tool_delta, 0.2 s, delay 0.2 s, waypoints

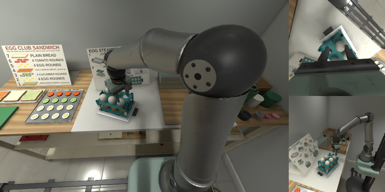R -118 460 387, 0 100 0, -73 0 -68, 51. Base. Head -2 49. Camera 627, 0 76 65, 100 0 0

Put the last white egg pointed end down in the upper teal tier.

R560426481500500500500 B500500500 E499500
